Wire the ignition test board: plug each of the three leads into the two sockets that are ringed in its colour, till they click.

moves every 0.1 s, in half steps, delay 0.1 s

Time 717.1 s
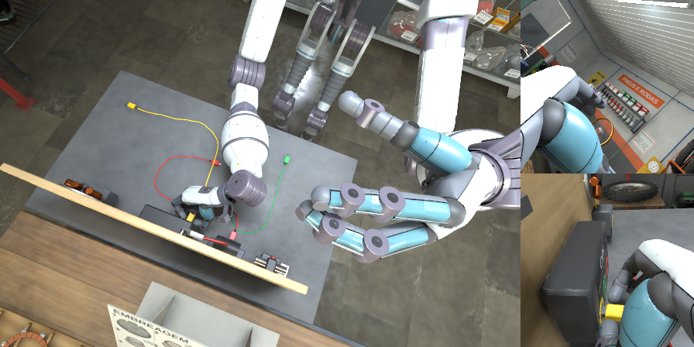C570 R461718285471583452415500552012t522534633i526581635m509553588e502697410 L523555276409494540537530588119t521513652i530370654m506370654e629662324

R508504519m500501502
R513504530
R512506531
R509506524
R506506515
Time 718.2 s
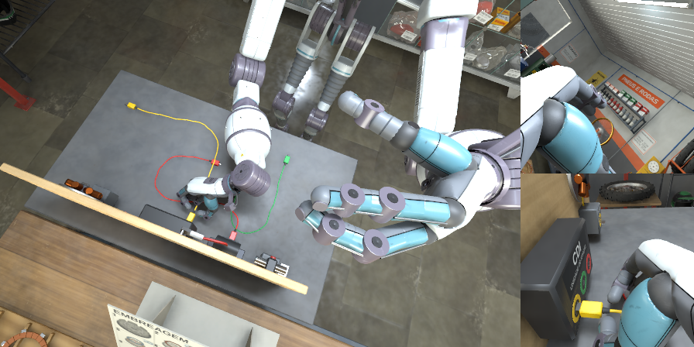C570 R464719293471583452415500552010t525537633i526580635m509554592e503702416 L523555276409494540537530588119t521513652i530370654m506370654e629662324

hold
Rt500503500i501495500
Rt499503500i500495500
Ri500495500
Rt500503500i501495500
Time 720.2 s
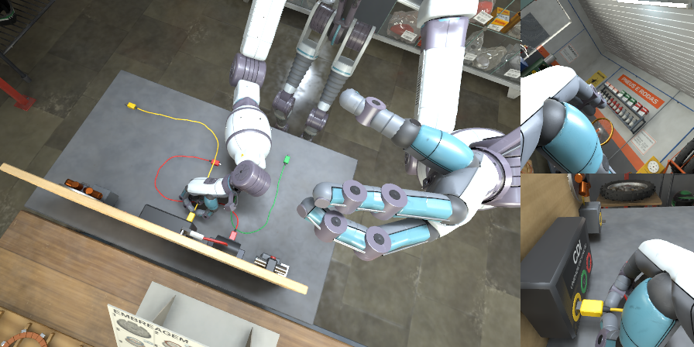C570 R464720293471583452415500552000t524542634i527568635m509555580e503702416 L523555277409494540537530588119t521513652i530370654m506370654e629662324

hold
R493500490
R494502485
hold
R492500487
hold
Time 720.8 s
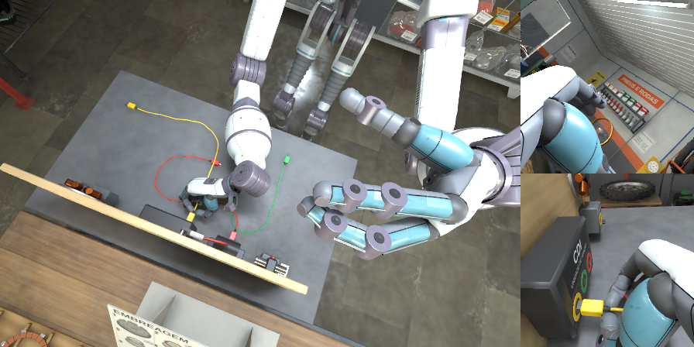C570 R464720293471583452415500552000t523542633i527569635m509556579e503702416 L523555277409494540537530588119t521513652i530370654m506370654e629662324

hold
R492500481
R491500478
R491500478
hold
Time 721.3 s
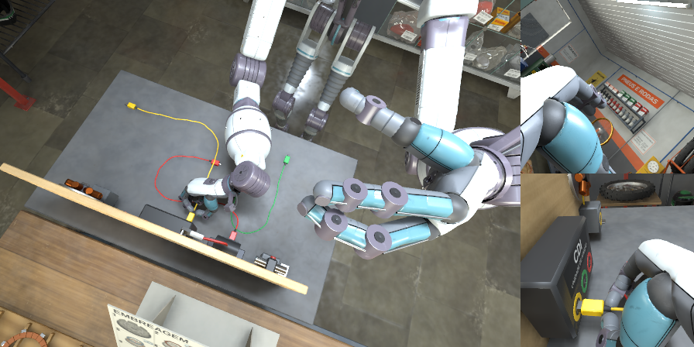C570 R464720292471583452415500552000t523543633i527569635m509556579e503702416 L523555277409494540537530588119t521513652i530370654m506370654e629662324

hold
R492498474
R490498470
hold
hold
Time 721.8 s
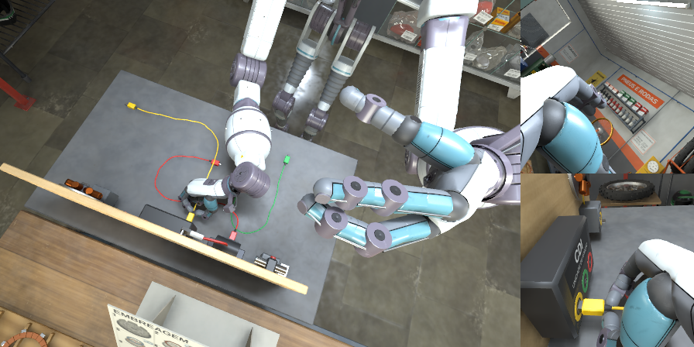C570 R464720292471583452415500553000t522544632i527570635m509556579e504702415 L523555278409494540537531588119t521513652i530370654m506370654e629662324

hold
R493498470e492482477
R495498466
hold
R492498467
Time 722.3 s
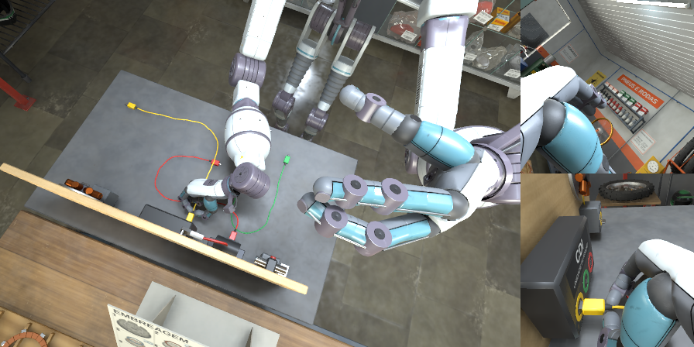C570 R464720292470583452415500553000t522545632i527572635m509556579e503701415 L523554278409495540537531588119t521513652i530370654m506370654e629662324

hold
hold
hold
hold
hold
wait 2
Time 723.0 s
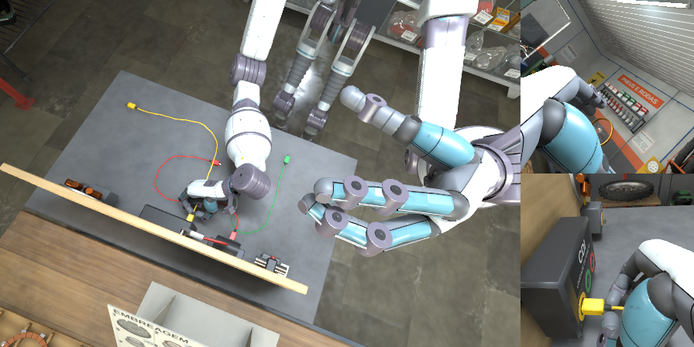C570 R464720291470583452415500553000t523544633i527571634m509556579e503701414 L523555278409494540537531588119t521513652i530370654m506370654e629662324

R490502470
hold
R490502473
R492500481
R494500491
R497500498
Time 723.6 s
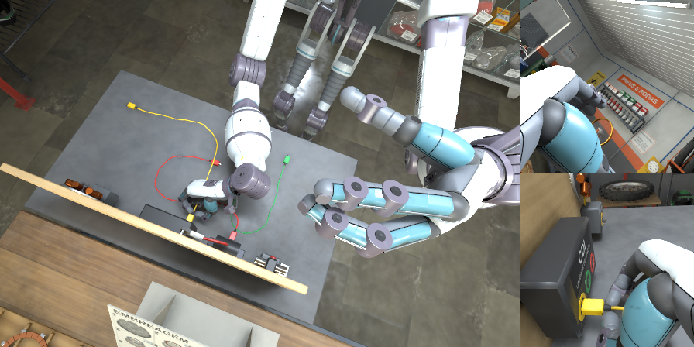C570 R464720291470583452415500553000t523544633i527571635m509556579e503701414 L523555277409494540537530588119t521513652i530370654m506370654e629662324

R500500500
hold
R499500494
R498502493
hold
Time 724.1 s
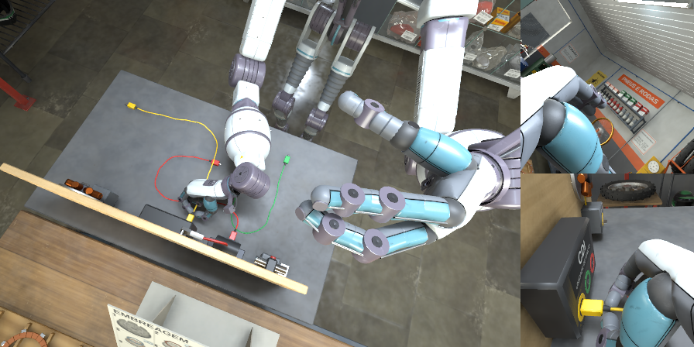C570 R464719291471583452415500552000t523543633i527569635m509556579e503701415 L523555277409494540537530588119t521513652i530370654m506370654e629662324

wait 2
Rt502510496i502491496m500500501
Rt501503497i500499498m500499506
Rt501495499i499509500m500498510
Rt501493500i498512500m500500508
Rt501492501i498512501m500501508
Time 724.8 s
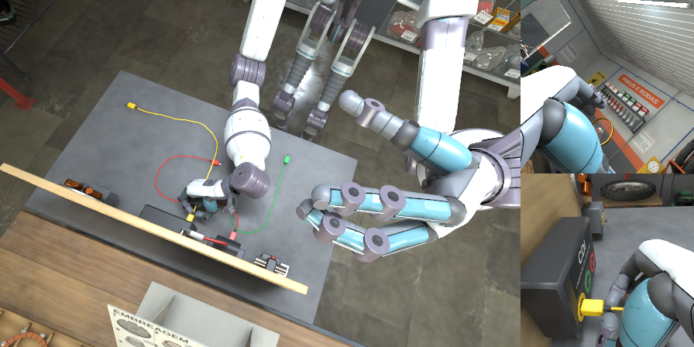C570 R464720291471583452415500552000t523542632i527571634m509554585e503701415 L523555277409494540537530588119t521513652i530370654m506370654e629662324

Rt500496501i499506501m500500505
Ri500501500
Ri500499500m499500502
hold
hold
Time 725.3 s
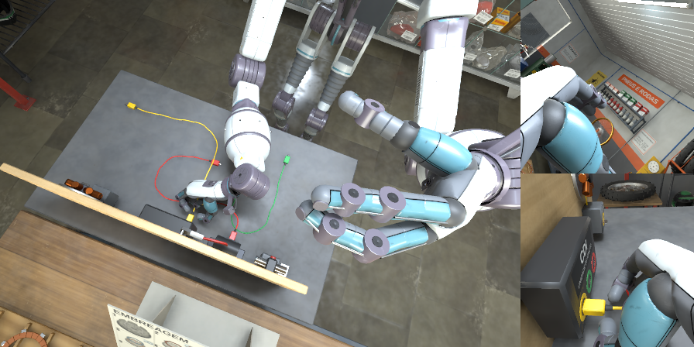C570 R464720291471583452415500552012t524535633i526582635m508554593e503701415 L523555276409494540537530588119t521513652i530370654m506370654e629662324

Rm500500501
R500498500
Lm500501500
Li497500500m500518500
Li494500500m500549485
Li493500499m502566457
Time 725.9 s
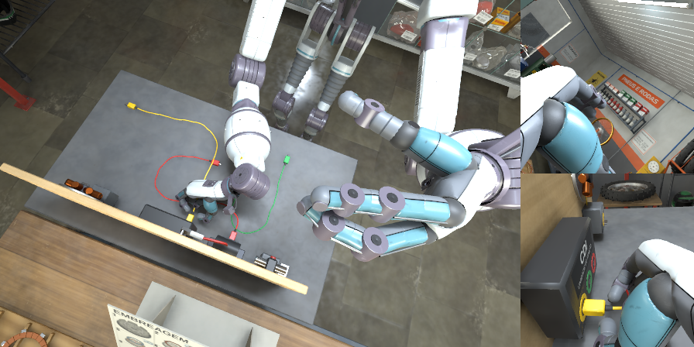C570 R464720291471583452415500552012t524535633i526581635m508554594e503701415 L523555276409494540537530588117t521514652i528371654m506382654e629662324

Li495500499m503553443
Rm501501500 Lm503525456
hold
Lm500501494
hold
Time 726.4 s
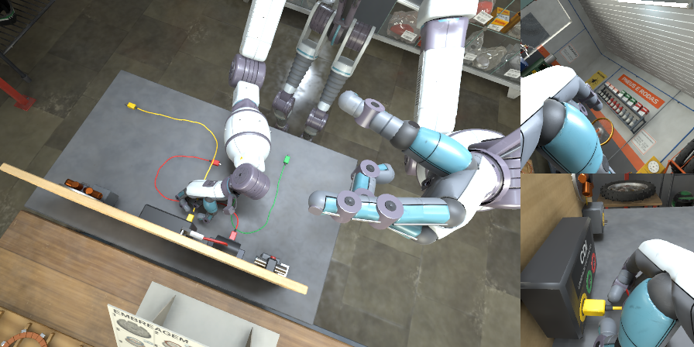C570 R464720291471583452415500552012t524535633i526581635m509555593e503701415 L523555276409494540537530588085t521514652i522371653m509446594e629662324

hold
Rm499500500
hold
Rm499499499
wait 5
R500498503m501500501 L499514504498502496500t500498501i499510502
R502492507 L499530512498506493500t500494501i499513502
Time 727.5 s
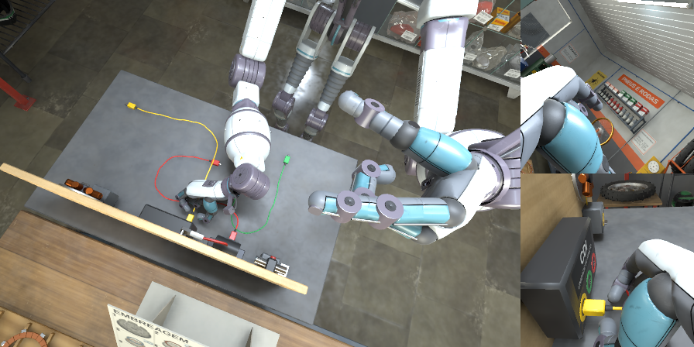C570 R464720291471583452415500552012t524535633i526581635m508554592e503701415 L523555276409494540537530588085t521514652i522371653m508445593e629662324

R505484514499500502500 L496552522495510486500t500491501i500514501
R508476523495500504500 L494572531493516482500t500489501i500511500
R512468541491500506500 L494592538491520476500t500489501i500511500
R509462562487498508500e480532563 L492606544490522473500i500511497
R497456580486492509500e464536588 L491610548489524472500t500496498i501511491
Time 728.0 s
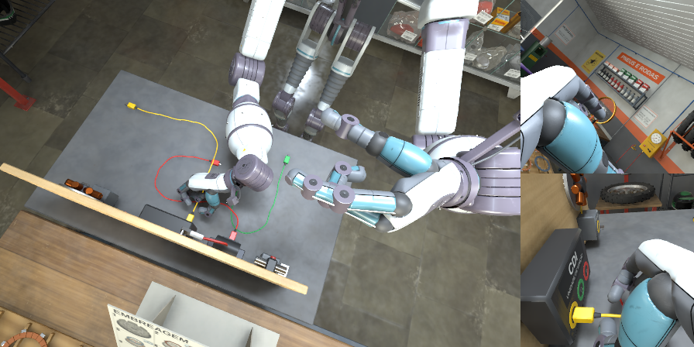C570 R465714296469580449415500552012t524535633i526581635m509554593e502704420 L522572283414509550550528582062t522500655i521391654m508445593e634666326

R483460595486488509500e457538608 L490614547486526472500t500494499i502510486
R466464602487484508500e446532622 L490612547483526472500t500491500i503509485
R451470606489480504500e436522632 L488614546482526474500t500491499i502508490
R444472608490478503500e431510638 L489614544482526474500t501490492i502509495
R442472607493476502500e430498643 L489614544481528476500t502489484i501508499
